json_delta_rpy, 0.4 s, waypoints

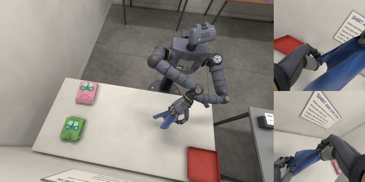R 587 -86 461, 15 -20 -97, 78 -58 24, 0, tips 16 44 123, 21 58 125, 4 57 125, -13 53 122, -27 55 110. L 596 -38 323, 51 -74 -44, -83 -55 -4, 0, tips 16 -43 122, 21 -57 125, 4 -58 124, -12 -55 122, -28 -56 109. Base. Camera 843 -304 1298, -41 -7 -91, -17 99 1

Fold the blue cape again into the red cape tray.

{"right": {"position": {"x": 2.2, "y": 11.9, "z": 0.8}, "rotation": {"roll": -2.6, "pitch": -0.6, "yaw": 10.2}, "thumb": {"thumb_x": 1.1, "thumb_y": 8.3, "thumb_z": -3.4}, "index": {"index_x": -0.6, "index_y": -8.0, "index_z": -3.0}, "middle": {"middle_x": -0.3, "middle_y": -1.9, "middle_z": -0.9}, "ring": {"ring_x": 0.0, "ring_y": 1.7, "ring_z": -0.1}, "little": {"little_x": 0.1, "little_y": 0.4, "little_z": 0.0}}, "left": {"position": {"x": 3.8, "y": 17.7, "z": 4.5}, "rotation": {"roll": 0.7, "pitch": 0.1, "yaw": -7.4}, "thumb": {"thumb_x": 0.2, "thumb_y": -5.2, "thumb_z": -1.9}, "index": {"index_x": -0.3, "index_y": 5.9, "index_z": -2.1}, "middle": {"middle_x": 0.1, "middle_y": 0.6, "middle_z": 0.0}, "ring": {"ring_x": 0.0, "ring_y": -0.8, "ring_z": 0.0}}, "base": {"forward": -0.6, "left": 0.0, "turn_left": 0.0}}
